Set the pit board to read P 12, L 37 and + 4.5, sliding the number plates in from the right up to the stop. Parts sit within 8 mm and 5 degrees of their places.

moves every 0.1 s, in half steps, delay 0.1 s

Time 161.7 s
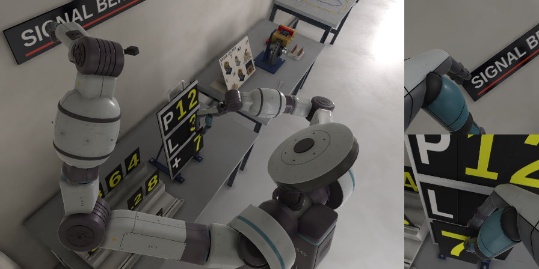C551 R537793496486589456421517559000t521547653i530566654m506567654e682746501 L426634420466587537559550436119t521514652i530370654m506370654e445698326

R552494597e535474492
R549494602500500498500e525480494
R539496604
R527500607500502498500
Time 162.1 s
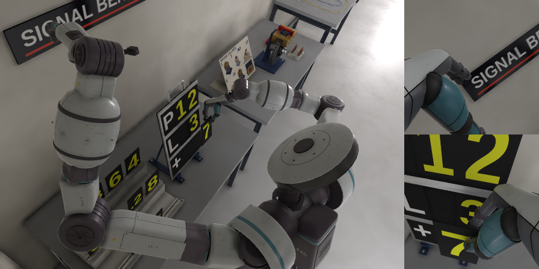C551 R548792517487589455422518559000t521547653i530566654m506567654e688742500 L426634420466587537559550436119t521514652i530370654m506370654e445698326

R513504608
R499506609
R486508604
R475512594
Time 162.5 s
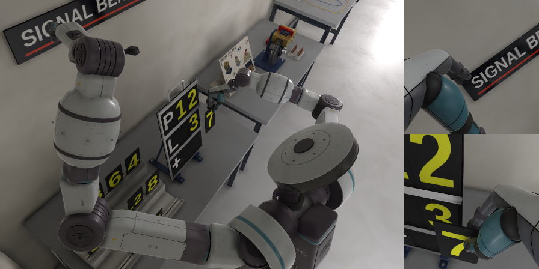C551 R550792539487588455422519560000t521547653i530566654m506567654e680744502 L426634420466587536559550436119t521514652i530370654m506370654e445698326

R474510572e444508515
R479506548
R489500523
hold
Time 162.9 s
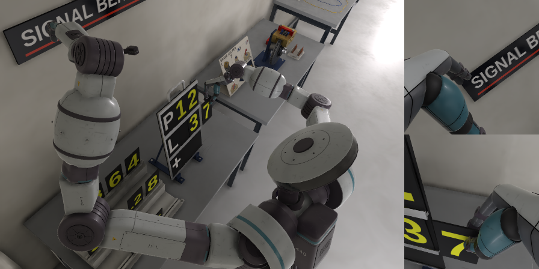C551 R546794553487588455422519560000t521547653i530566654m506567654e671746505 L425634420466587536559550436119t521514652i530370654m506370654e445698325

R502498500502500500500
hold
hold
R497500497
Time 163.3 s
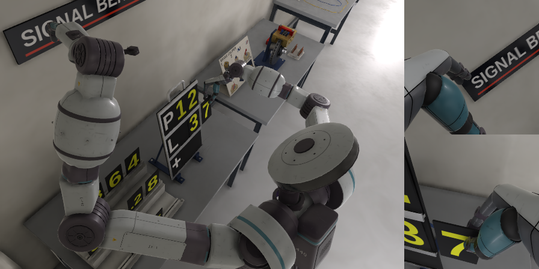C551 R546794553487588455422519560000t521547653i530566654m506567654e671746505 L426634420466587537559550436119t521514652i530370654m506370654e445698325

R494496493502502500500
R493496489
R493496489
R493500489
